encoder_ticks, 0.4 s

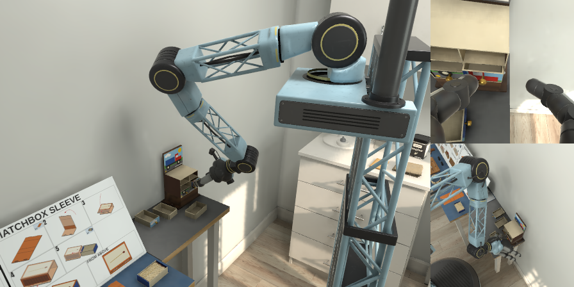R joints -6 99 -23 118 8 -82 120, 541 -230 890, 76 -27 -60, -28 -96 7, 62, tips 0 -44 176, 30 125 157, 0 42 178, -30 121 161. Torso joints 893. Camera 35 1046 1653, 31 -86 -40, -94 -34 1
1978,3174,1785,3387,2135,1111,3413,62,0,-44,176,30,125,157,0,42,178,-30,121,161,893

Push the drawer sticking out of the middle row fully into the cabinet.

1975,3166,1777,3376,2131,1131,3418,63,0,-44,176,30,124,157,0,41,178,-30,126,156,892
